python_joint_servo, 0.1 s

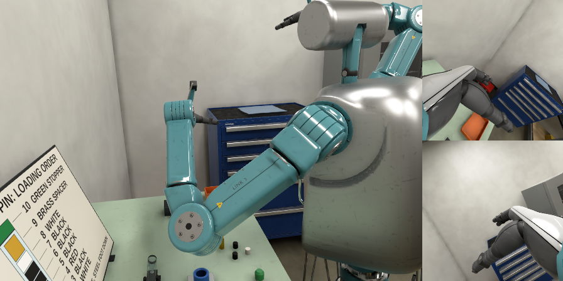R joints 31 141 27 126 -106 71 -26, 427 -324 597, 96 10 -26, 16 -95 25, 96, tips 15 -12 123, 21 106 124, 4 106 125. L joints 43 43 -9 127 77 -72 87, 472 134 285, -3 -95 -32, -97 -5 24, 96, tips 15 12 123, 21 -106 124, 4 -106 125. Torso joints 281. Base. Camera -154 836 493, 62 -74 -27, -78 -63 -4
right.servo_j([0.537, 2.455, 0.470, 2.202, -1.848, 1.245, -0.453])
right.gripper.move(0.096)
right.move_thumb(0.015, -0.012, 0.123)
right.move_index(0.021, 0.106, 0.124)
right.move_middle(0.004, 0.106, 0.125)
left.servo_j([0.742, 0.747, -0.153, 2.214, 1.341, -1.249, 1.511])
left.gripper.move(0.096)
left.move_thumb(0.015, 0.012, 0.123)
left.move_index(0.021, -0.106, 0.124)
left.move_middle(0.004, -0.106, 0.125)
torso.move(0.281)
base.move(0.000, 0.000, 0.000)

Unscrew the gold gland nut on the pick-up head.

right.servo_j([0.539, 2.451, 0.466, 2.206, -1.852, 1.245, -0.452])
